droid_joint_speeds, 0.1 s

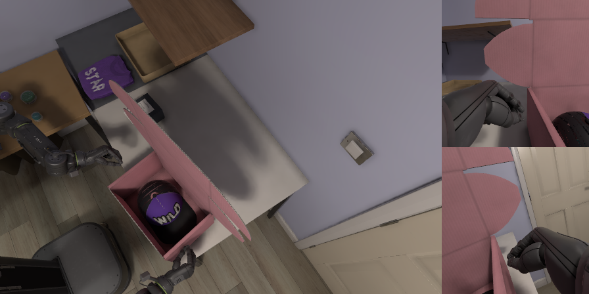R joints 15 58 -24 97 40 -14 84, 603 -323 151, 55 69 -47, 82 -55 16, 0, tips 13 35 104, 18 43 106, 4 41 105, -11 42 102, -24 44 92. L joints 58 46 -79 122 1 -66 124, 548 76 177, 47 -54 -70, -87 -42 -26, 0, tips 13 -32 105, 20 -42 105, 5 -44 106, -8 -34 55, -18 -33 50. Torso joints 714. Base. Camera 655 -450 1169, 22 34 -91, 84 -55 0

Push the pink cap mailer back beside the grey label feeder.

[0.00, 0.00, 0.00, 0.00, 0.00, 0.00, 0.00, 1.00, 0.000, 0.000, 0.000, 0.000, 0.000, 0.000, 0.000, 0.000, 0.000, 0.000, 0.000, 0.000, 0.000, 0.000, 0.000, -0.48, -0.54, 0.06, -0.16, -0.84, -0.81, 0.86, 1.00, 0.000, 0.007, -0.009, 0.001, 0.016, 0.002, 0.000, 0.000, 0.000, 0.000, 0.000, 0.000, 0.000, 0.000, 0.000, -0.002, 0.000, 0.000, 0.00]
